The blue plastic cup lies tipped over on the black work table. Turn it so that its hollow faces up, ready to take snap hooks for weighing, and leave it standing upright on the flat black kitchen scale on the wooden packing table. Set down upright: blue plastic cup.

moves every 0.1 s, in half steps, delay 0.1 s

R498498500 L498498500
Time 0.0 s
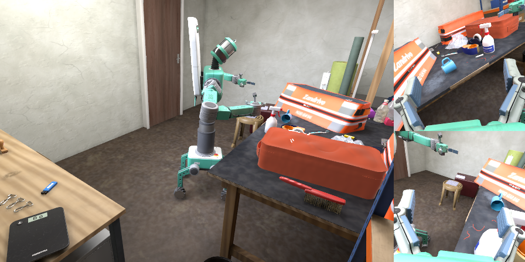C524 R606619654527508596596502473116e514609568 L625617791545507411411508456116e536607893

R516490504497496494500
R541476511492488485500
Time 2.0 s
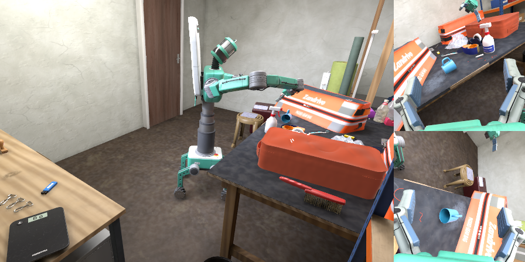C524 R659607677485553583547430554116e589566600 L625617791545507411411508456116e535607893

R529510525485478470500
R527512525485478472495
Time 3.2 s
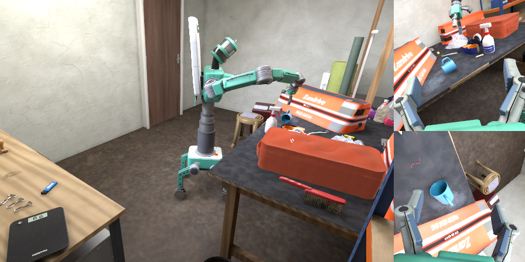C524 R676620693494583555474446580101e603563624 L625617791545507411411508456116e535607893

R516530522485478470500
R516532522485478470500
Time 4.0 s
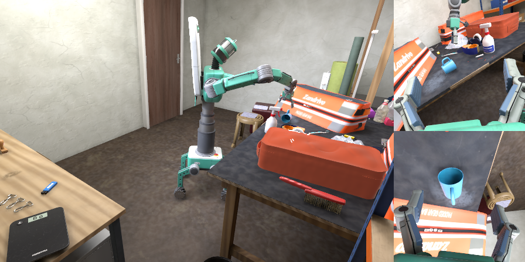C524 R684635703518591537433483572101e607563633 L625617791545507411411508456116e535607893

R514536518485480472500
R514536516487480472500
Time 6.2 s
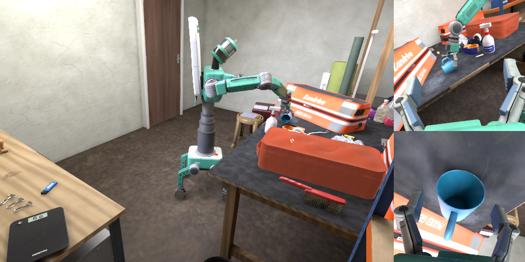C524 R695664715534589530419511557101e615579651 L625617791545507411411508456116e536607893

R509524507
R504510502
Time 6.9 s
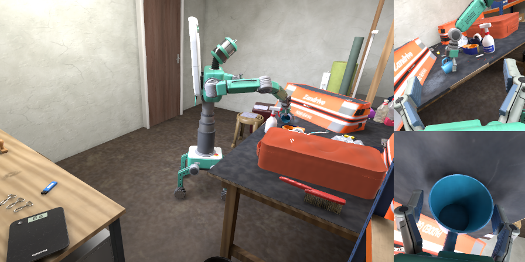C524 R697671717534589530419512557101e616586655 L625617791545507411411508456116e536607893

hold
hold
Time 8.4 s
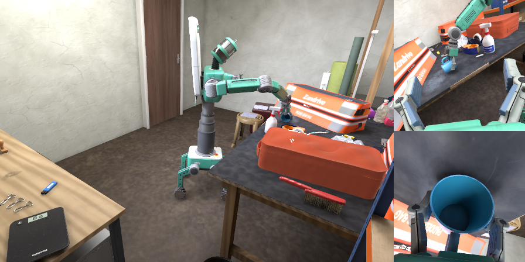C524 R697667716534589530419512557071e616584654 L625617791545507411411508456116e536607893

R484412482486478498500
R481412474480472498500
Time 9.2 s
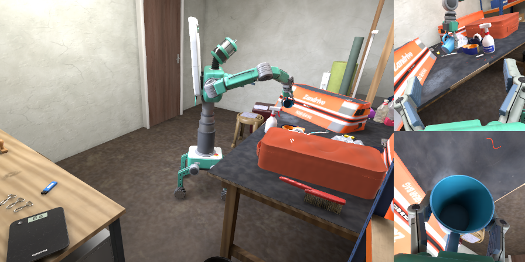C524 R687634704527595516405524518071e609562644 L625617791545507411411508456116e536607893

R454442441478468498500e470456464
R453446436476468499500e468462462
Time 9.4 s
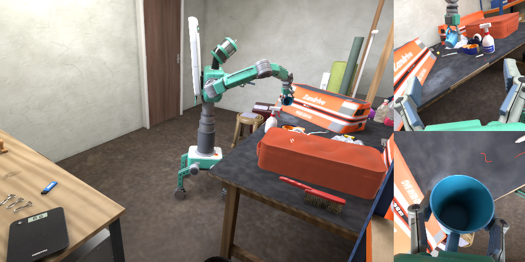C524 R683627698527596512404526505071e605556640 L625617791545507411411508456116e536607893

R451448434476470499500
R451454432478470500500
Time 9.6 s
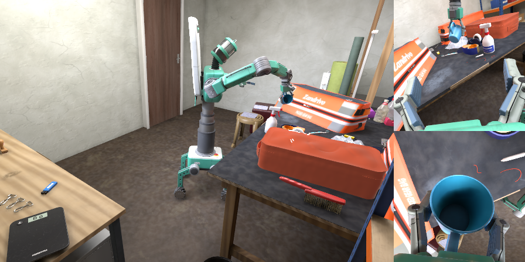C524 R678622691526596506404527491071e601552635 L625617791545507411411508456116e536607893

R450456430478470500500
R448460430478470500500
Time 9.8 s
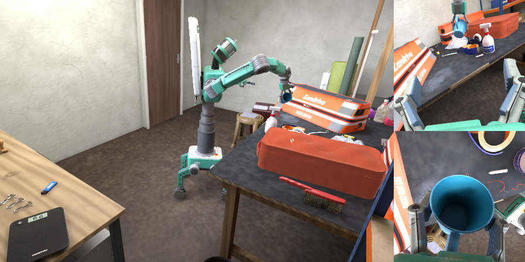C524 R673617684526596502406526478071e597547630 L625617791545507411411508456116e536607893

R446462429478470500500e457476453
R446466427476470499500e455482451
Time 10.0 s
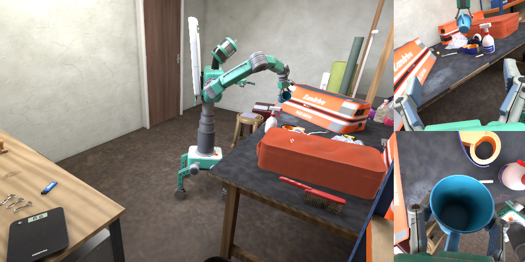C524 R667613677527596497409524466071e592544625 L625617791545507411411508456116e536607893

R448468426476470499500
R448472426478470500500
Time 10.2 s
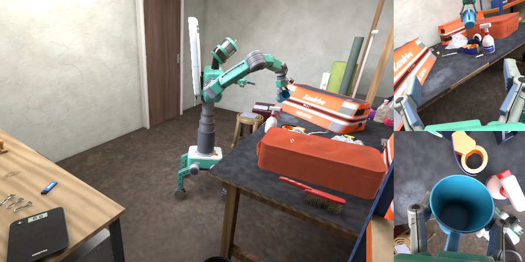C524 R662610670528596491414521454071e586541619 L625617791545507411411508456116e535607893

R448474428478470500500
R448478430478470500500
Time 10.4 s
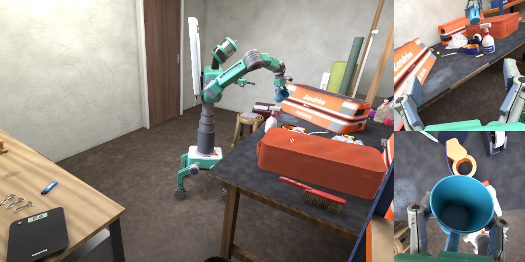C524 R656607662530595487420517443071e580540613 L625617791545507411411508456116e535607893

R449480432478470500500e449500450
R451484434478470500500e451506450
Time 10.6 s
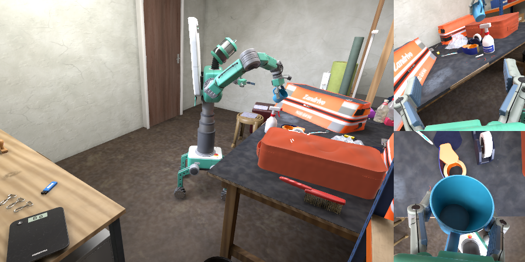C524 R651605655532593483427513433071e574538608 L625617791545507411411508456116e535607893

R455486439478472498500e453508454
R460488447480476498500
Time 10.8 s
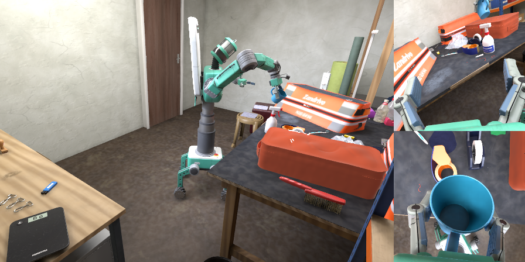C524 R646604648535592479435507424071e568539602 L625617791545507411411508456116e535607893

R468490458484480500500
R481494476490488501500
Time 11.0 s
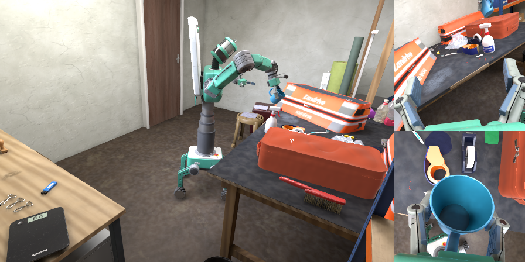C524 R642603643537590476442502418071e563540597 L625617791545507411411508456116e535607893

hold
R498498498
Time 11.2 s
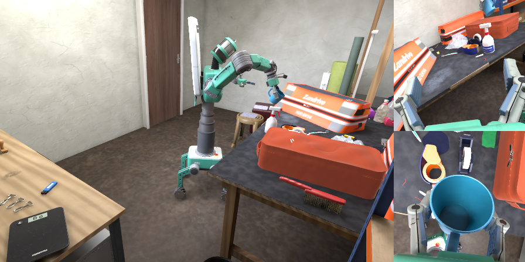C524 R641602641538589475445500416071e560541595 L625617791545507411411508456116e535607893

hold
hold
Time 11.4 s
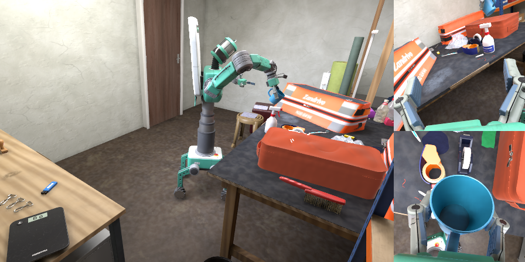C524 R641603641538589475445500416071e560541596 L625617791545507411411508456116e535607893

B499497498
B498492494
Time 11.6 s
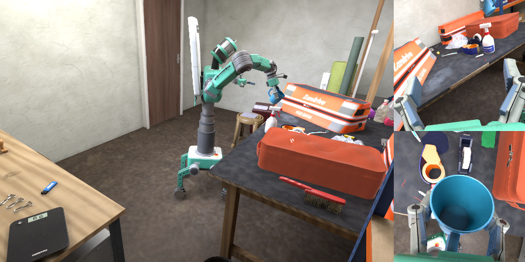C524 R640602641538589474445499417071e560541595 L625617791545507411411508456116e536607893

B496486490
B494480486
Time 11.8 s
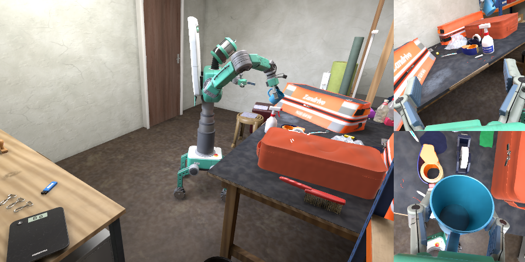C524 R639602638538589474444499417071e559541594 L625617789544507410410508457116e536607892

B491474482
B490469478
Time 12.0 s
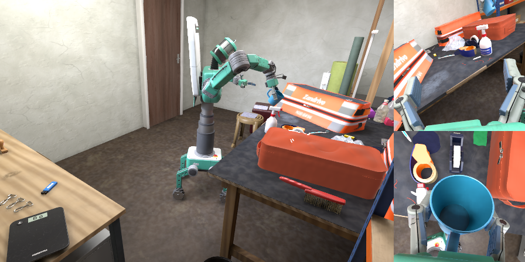C524 R634602629537589473442499419071e551541586 L624617779541507409409508459116e540606885

B488464475
B486460471
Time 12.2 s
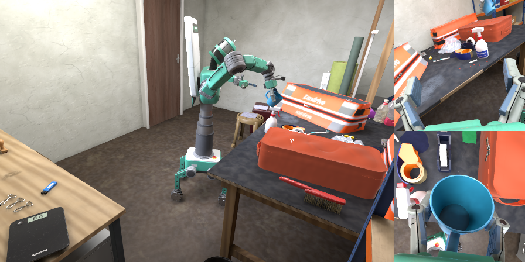C524 R627603617536589472439500421071e543541577 L623617768538507408408508463116e543606877

B484455468
B483451464
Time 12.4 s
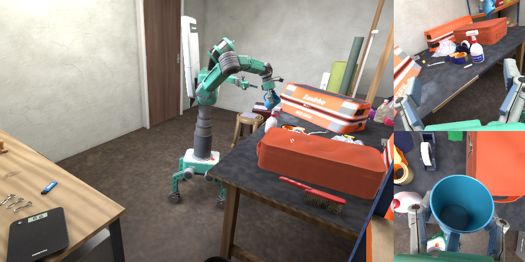C524 R620603607535589471436500423071e538541572 L622617758534507406406508466116e544606872

B482447461
B480443458
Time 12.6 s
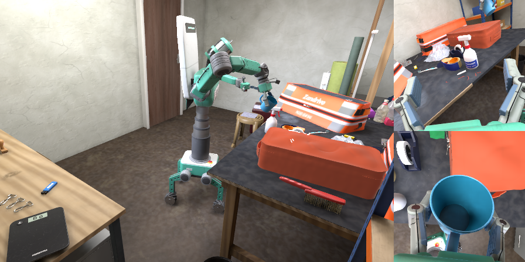C524 R609602591533589469432500427071e525541562 L619617742529507405405508471116e547606861

B479439456
B478437455
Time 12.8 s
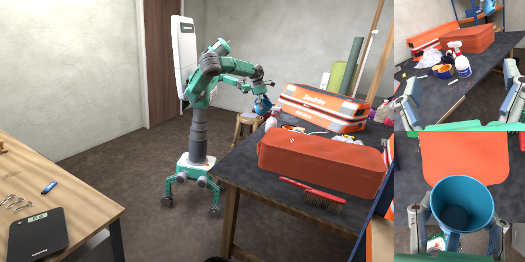C524 R591603569530589466426500433071e502541545 L613617719521507403403508479116e552606840

B477435453
B475432451
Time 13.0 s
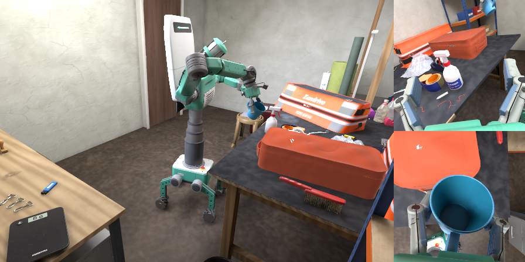C524 R574603551528589464422500438071e483541533 L606617699515507401401508486116e554607824

B475431449
B475430449
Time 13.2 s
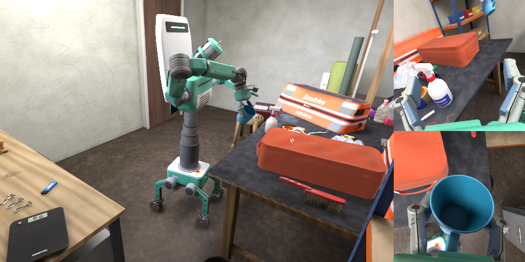C524 R560603538526589463418500442071e473541528 L600617684509507401401508491116e554607816

B474429448
B474429448
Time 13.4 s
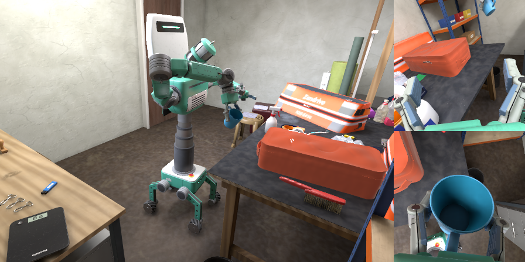C524 R539603521523589461414500449071e452541518 L590617663502507400400508499116e554607799

B474429448
B475430449
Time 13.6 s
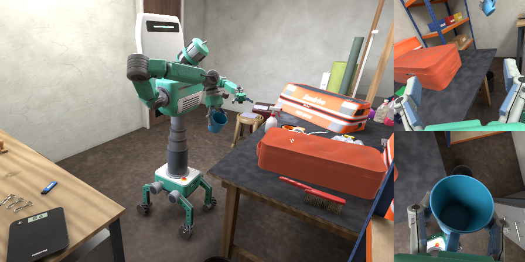C524 R510603502519589459410500457071e418541506 L575617639492507401401508509116e552607773

B475431450
B476433452
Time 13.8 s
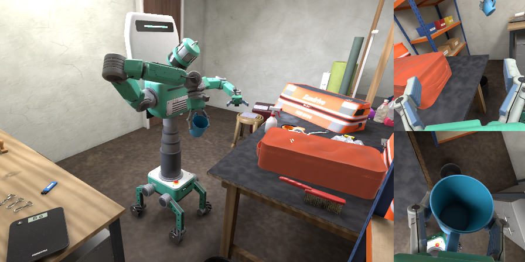C524 R493603492517589458407500462071e406541502 L565617625486507401401508514116e551607764

B477435453
B478438454
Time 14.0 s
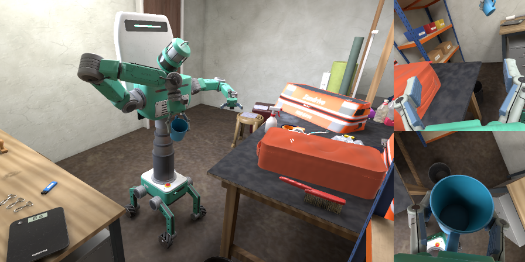C524 R464603479513589456404500471071e374541496 L548617605478507403403508523116e545607741

B479441456
B480444459
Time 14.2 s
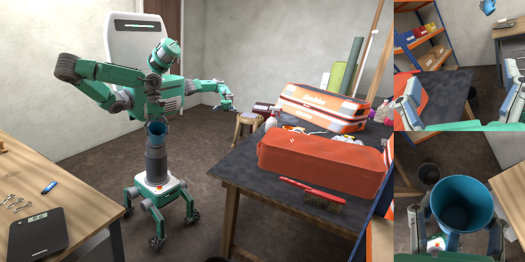C524 R448603473511589456403500476071e364541494 L538617594473507404404508528116e543607734

B482448462
B484451465
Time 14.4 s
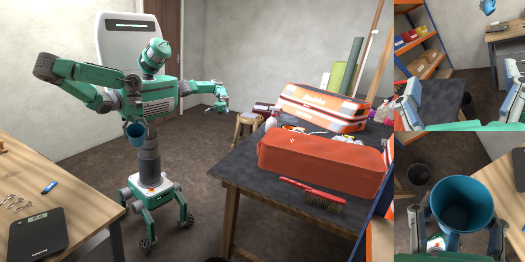C524 R423603465508589455401500483071e336541493 L522617579466507406407508535116e536607715

B485456468
B487461472
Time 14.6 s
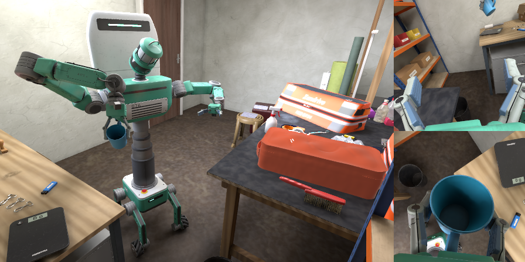C524 R411603461506589455401500487071e328541493 L513617572462507408408508538116e533607709

B488466475
B491471479
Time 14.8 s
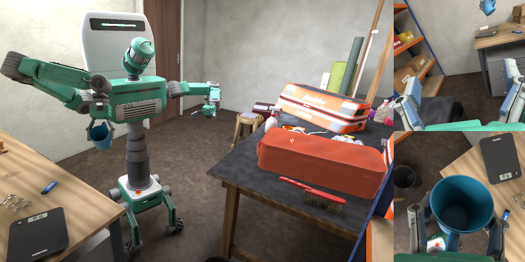C524 R396603458504589455400500491071e314541493 L504617565459507409410509542116e529607701

B492476483
B494482487
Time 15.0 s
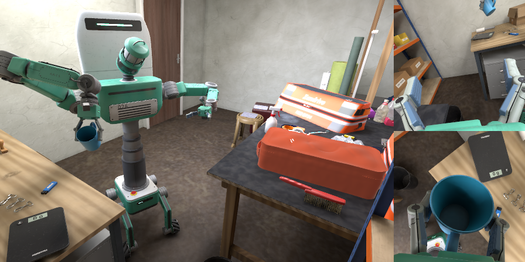C524 R386603457503589455400500494071e304540494 L496617560456507411411509545116e525607694

B496488491
B498494495
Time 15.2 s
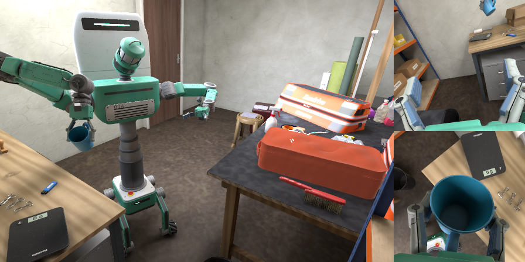C524 R379603456502589455400500496071e296540494 L491616556454507411412509546116e522607689

hold
hold
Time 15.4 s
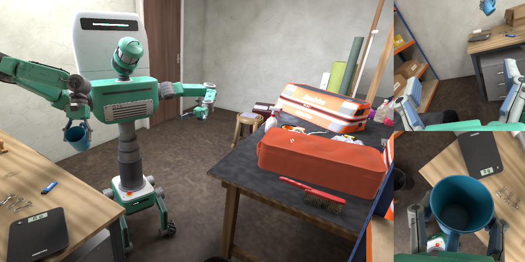C524 R378603455502589455400500496071e295540495 L491617556454507412412508547116e522607689

hold
hold
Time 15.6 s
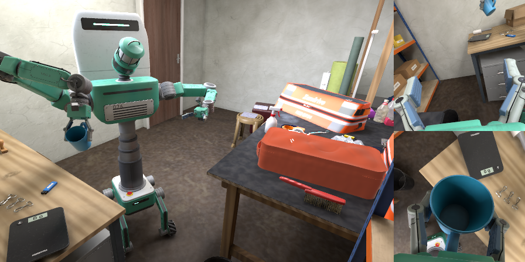C524 R379603456502589454400500496071e296540495 L492617556454507412412508547116e522607689

hold
R484498480492506501500 L498496502
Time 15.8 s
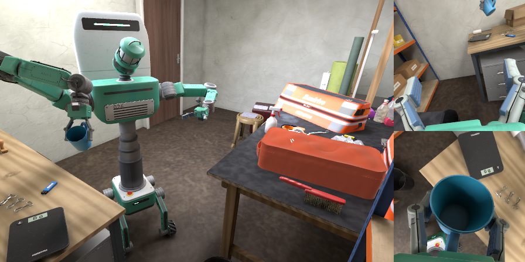C524 R379603456502589454400500496071e295541495 L492617556454507412412508547116e522607689

R468500458484512502500
R458508443477516504500
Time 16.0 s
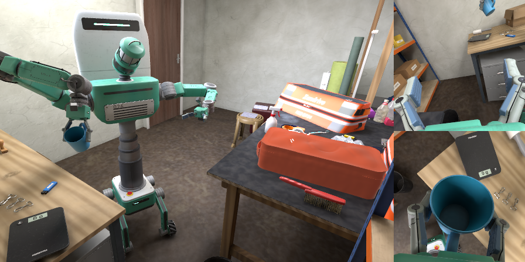C524 R376603452499586450400499500071e294541495 L492617557454507412412508547116e522607689

R453518436473518503500e495512493
R449532432471520505500e500516486
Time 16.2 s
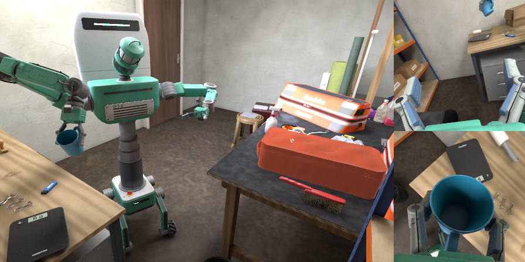C524 R373604447495583444400498505071e294541495 L492617557454507412412508547116e522607689

R449544432471520505500e504520480
R451552434471518505500e511522477
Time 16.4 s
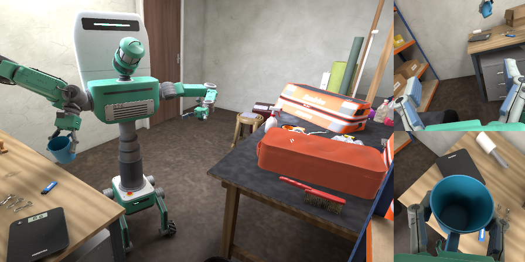C524 R366609437488575435401497515071e294544493 L492617556454507412412508547116e522607689

R453560438473518503500e517526474
R456566441473518503500e524530468
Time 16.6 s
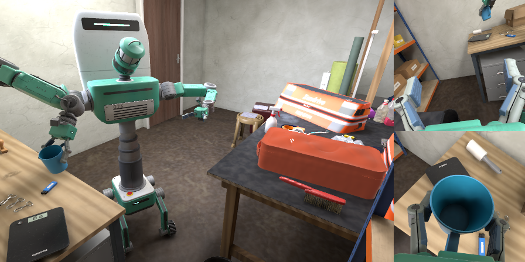C524 R361616431483568429402497521071e295546490 L492617556454507412412508547116e522607689

R458570445475516503500e528534465
R461572449477514504500e530538465
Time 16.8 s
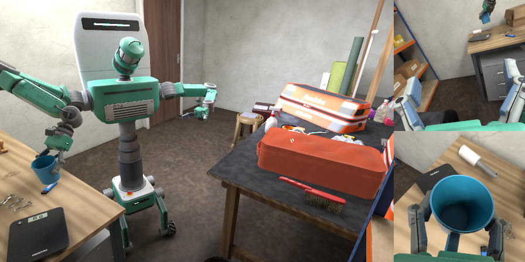C524 R357623424477561424404498528071e298550487 L492617556454507412412508547116e522607689

R465570456479514504500e532540465
R470562462484512502500e530540467
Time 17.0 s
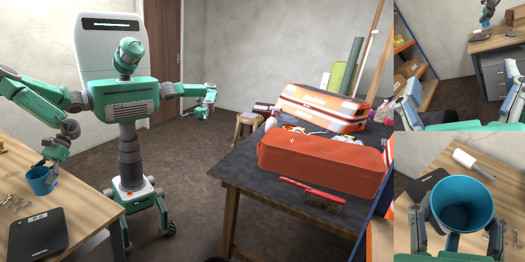C524 R354629420474557422405499531071e299552485 L492617556454507412412508547116e522607689

R479550471488508501500e525534475
R487528487492504501500
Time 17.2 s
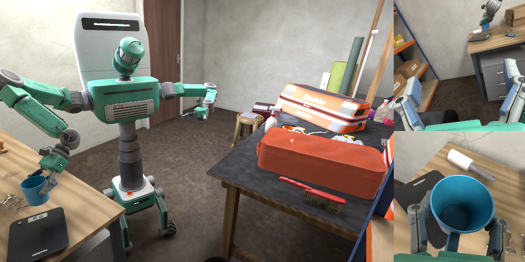C524 R351637416469551420407500536071e303558480 L492617556454507412412508547116e522607689

R494508497
R498496502500500500500
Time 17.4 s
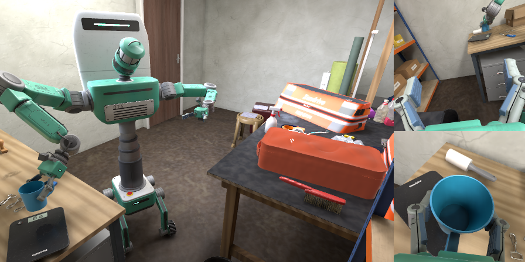C524 R351638415469550419407500536071e304558480 L492617556454507412412508547116e522607689

hold
R500498498
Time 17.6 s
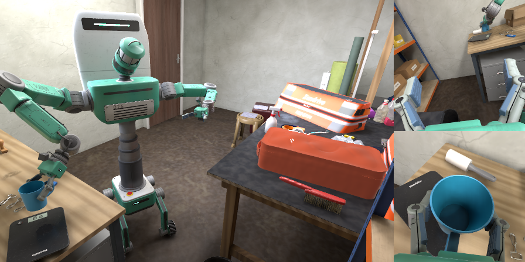C524 R351638415469550419407500536071e304558480 L492617556454507412412508547116e522607689

R511504477
R521508454
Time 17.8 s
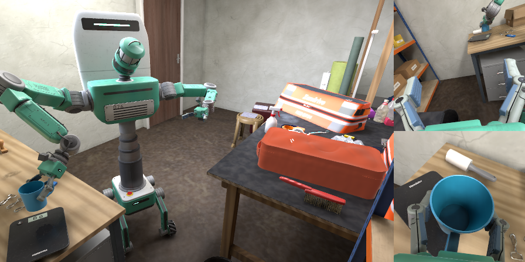C524 R351638415469550419407500536071e304558480 L492617556454507412412508547116e522607689

R529514441e544520481
R531520439e545528479
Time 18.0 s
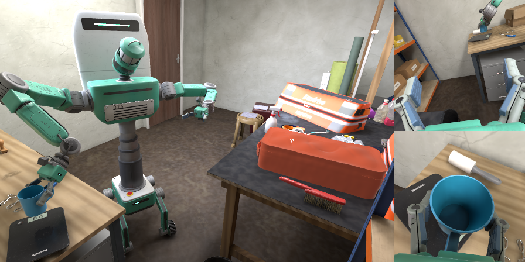C524 R355640407468550420407500537071e310561477 L492617556454507412412508547116e522607689

R526528451e542532481
R518534464502500498500e536530484
